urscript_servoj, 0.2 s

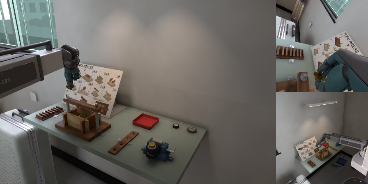R joints -21 92 115 23 -62 -41, 654 316 220, 1 0 -100, 55 83 0, 9, tips 14 35 121, 24 60 122, 7 58 122, -8 28 64, -17 31 56. Torso joints 701. Base. Camera 55 -609 597, 74 57 -36, 61 -79 2
servoj([-0.3687, 1.6020, 0.115, 0.3997, -1.0823, -0.7128])
rq_move(231)
set_thumb([0.014, 0.035, 0.121])
set_index([0.024, 0.060, 0.122])
set_middle([0.007, 0.058, 0.122])
set_ring([-0.008, 0.028, 0.064])
set_little([-0.017, 0.031, 0.056])
set_torso([0.701])
set_base([0.000, 0.000, 0.0000])

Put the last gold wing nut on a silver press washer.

servoj([-0.3800, 1.5740, 0.114, 0.4200, -1.0633, -0.7301])
rq_move(255)
set_thumb([0.016, 0.045, 0.118])
set_index([0.023, 0.054, 0.120])
set_middle([0.006, 0.054, 0.120])
set_ring([-0.008, 0.029, 0.063])
set_little([-0.016, 0.031, 0.057])
